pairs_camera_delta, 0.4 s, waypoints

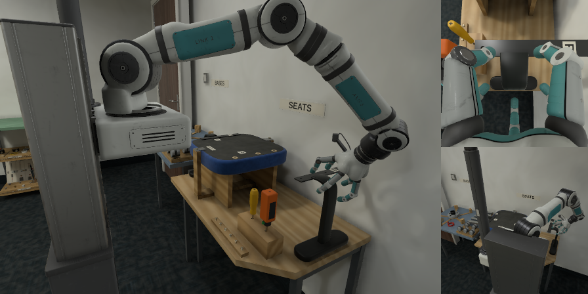R 369 116 814, -29 59 75, 81 57 -13, 110, tips 0 -63 146, 60 -20 147, 37 50 147, -37 51 147, -59 -19 147. Base. Camera 608, 1 -96 -30

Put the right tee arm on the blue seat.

position x=-5 y=+11 z=+14 rotation rx=+0.0 ry=+0.1 rz=-0.1 grip=+1 thumb thumb_x=+0 thumb_y=+0 thumb_z=+0 index index_x=+0 index_y=+0 index_z=+0 middle middle_x=+0 middle_y=+0 middle_z=+0 ring ring_x=-1 ring_y=+0 ring_z=+0 little little_x=+0 little_y=+0 little_z=+0 | base forward=+0 left=+0 turn_left=+0.0
